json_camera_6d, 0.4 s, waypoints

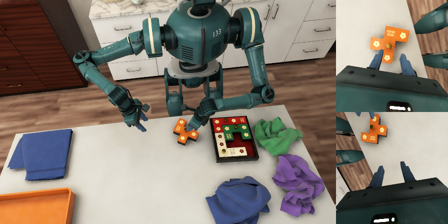R -108 55 978, 39 55 74, -7 82 -57, 46. L 117 64 1082, -24 41 88, 48 -74 47, 46. Base. Camera 1785, -6 -58 -81
{"right": {"position": [-0.108, 0.055, 0.978], "rotation": [0.919, -0.171, -0.355, -0.068, 0.819, -0.570], "gripper": 0.046}, "left": {"position": [0.117, 0.064, 1.082], "rotation": [-0.845, -0.534, 0.016, 0.477, -0.740, 0.474], "gripper": 0.046}, "base": [0.000, 0.000, 0.000]}

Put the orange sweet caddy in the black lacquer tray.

{"right": {"position": [-0.108, 0.055, 0.978], "rotation": [0.919, -0.172, -0.355, -0.067, 0.818, -0.571], "gripper": 0.046}, "left": {"position": [0.096, 0.092, 1.124], "rotation": [-0.846, -0.534, 0.013, 0.475, -0.740, 0.476], "gripper": 0.046}, "base": [0.000, 0.000, 0.000]}
